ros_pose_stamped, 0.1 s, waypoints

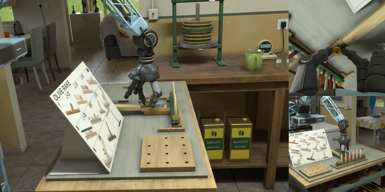R 763 47 74, 0 0 -100, -71 70 0, 27, tips 0 -26 176, 30 116 164, 0 24 178, -30 120 161. Base. Camera 835 -1228 565, -6 94 -34, 100 5 -5
pose: {position: {x: 0.7632, y: 0.0470, z: 0.0744}, orientation: {x: -0.385, y: 0.923, z: -0.001, w: 0.001}}
gripper: {position: 0.0268}
thumb: {thumb_x: 0.0000, thumb_y: -0.0261, thumb_z: 0.1756}
index: {index_x: 0.0303, index_y: 0.1164, index_z: 0.1641}
middle: {middle_x: 0.0000, middle_y: 0.0241, middle_z: 0.1781}
ring: {ring_x: -0.0303, ring_y: 0.1200, ring_z: 0.1608}
base: {forward: 0.0000, left: 0.0000, turn_left: 0.000}

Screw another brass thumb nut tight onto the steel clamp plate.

pose: {position: {x: 0.7629, y: 0.0466, z: 0.0738}, orientation: {x: -0.351, y: 0.936, z: 0.000, w: 0.002}}
gripper: {position: 0.0092}
thumb: {thumb_x: 0.0000, thumb_y: -0.0191, thumb_z: 0.1736}
index: {index_x: 0.0303, index_y: 0.1133, index_z: 0.1666}
middle: {middle_x: 0.0000, middle_y: 0.0121, middle_z: 0.1741}
ring: {ring_x: -0.0303, ring_y: 0.1138, ring_z: 0.1653}
base: {forward: -0.0005, left: 0.0000, turn_left: 0.000}
